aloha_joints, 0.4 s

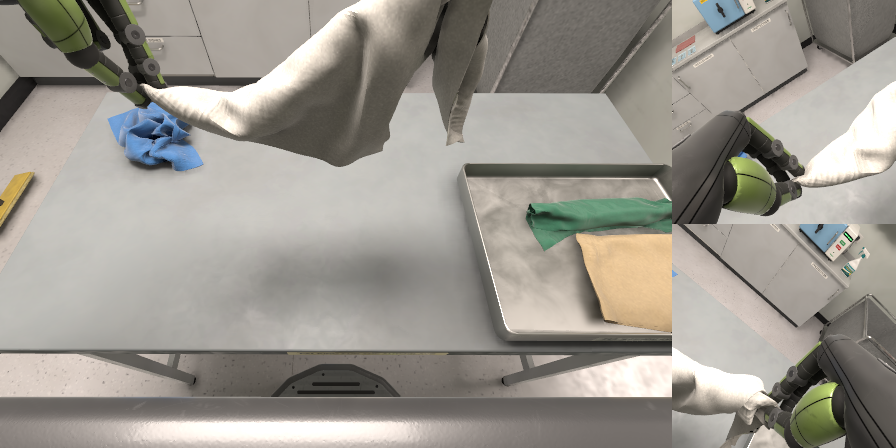R joints 136 36 -77 106 104 -102 70, 357 -98 1257, 0 1 -100, 100 8 0, 0, tips 18 32 123, 23 45 124, 5 43 123, -10 43 56, -22 42 51. L joints 126 68 -83 130 100 -80 64, 359 180 1139, 0 -24 -97, -99 14 -3, 0, tips 15 -35 126, 27 -49 125, 6 -50 127, -10 -43 56, -22 -41 51. Torso joints 370. Base. Head 0 58. Camera 90 1 1325, 53 0 -85, 0 -100 0
[2.195, 1.185, -1.453, 2.277, 1.740, -1.389, 1.120, 0.00, 0.015, -0.035, 0.126, 0.027, -0.049, 0.125, 0.006, -0.050, 0.127, -0.010, -0.043, 0.056, -0.022, -0.041, 0.051, 2.381, 0.620, -1.342, 1.854, 1.812, -1.786, 1.221, 0.00, 0.018, 0.032, 0.123, 0.023, 0.045, 0.124, 0.005, 0.043, 0.123, -0.010, 0.043, 0.056, -0.022, 0.042, 0.051, 0.370, 0.000, 0.000, 0.000, 0.000, 1.013]

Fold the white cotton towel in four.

[2.049, 1.244, -1.497, 2.396, 1.606, -1.093, 1.299, 0.00, 0.019, -0.070, 0.111, 0.020, -0.035, 0.119, 0.005, -0.033, 0.117, -0.010, -0.044, 0.055, -0.022, -0.041, 0.051, 2.510, 0.493, -1.404, 1.598, 1.864, -1.808, 1.096, 0.00, 0.018, 0.057, 0.113, 0.019, 0.034, 0.119, 0.004, 0.034, 0.118, -0.010, 0.043, 0.056, -0.021, 0.041, 0.051, 0.372, 0.000, 0.000, 0.000, 0.000, 1.012]
